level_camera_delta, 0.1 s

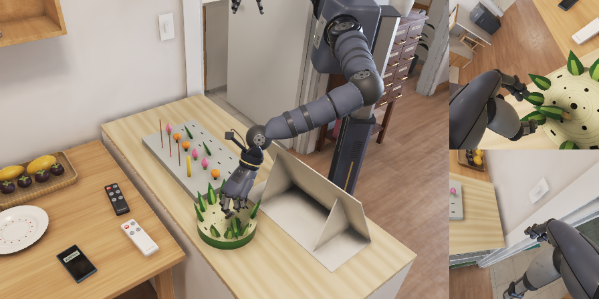R 109 504 1662, 0 100 0, -100 0 6, 96, tips 15 -12 123, 21 106 124, 4 106 125, -13 107 122, -28 104 102. L 47 806 798, 14 99 5, 70 -13 70, 40, tips 15 -19 124, 24 -75 126, 6 -75 125, -10 -40 66, -21 -39 59. Base. Camera 959, 1 60 80, 100 -2 0

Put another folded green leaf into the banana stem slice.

R500500500 L500507509501528502501t500499500i500500500m500500500r500500500l500500500 B500500500
